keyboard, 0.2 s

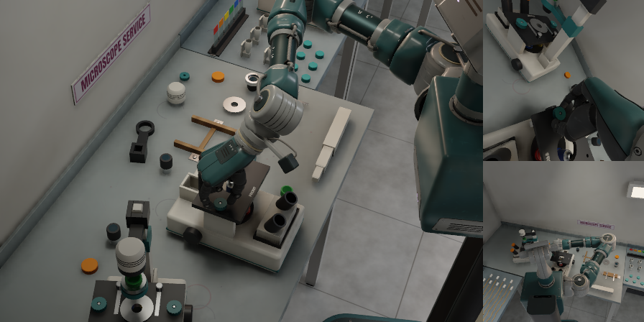R 9 1035 848, -1 100 1, -93 -1 -36, 15, tips 18 26 124, 15 65 125, 7 45 69, -10 42 62, -22 41 56. Base. Camera 1186, 4 73 68, 100 -5 0

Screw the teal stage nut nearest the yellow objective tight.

> x2 thumb -11 3 0 index 10 -3 0
